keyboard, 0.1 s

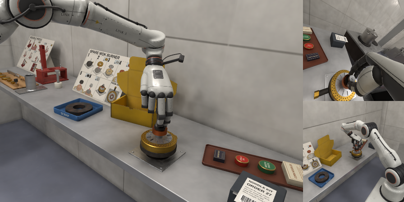R 58 342 712, 2 100 0, 15 0 -99, 19, tips 21 47 176, 34 87 178, 9 88 178, -14 61 79, -31 59 72. Camera 1285, 3 36 93, 100 -7 0

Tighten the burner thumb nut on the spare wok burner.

> e6 x15
